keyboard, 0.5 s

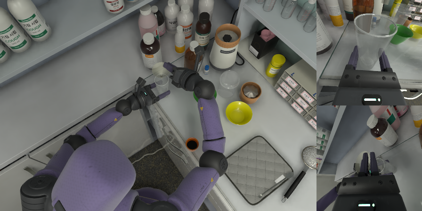R -32 732 489, -63 28 73, 69 64 35, 5. L -60 873 479, 83 17 53, 54 0 -84, 46. Camera 923, -8 90 42, 100 9 0

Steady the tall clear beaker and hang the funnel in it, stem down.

R> a4 f1 w2 i1 q1 j1 L> x4
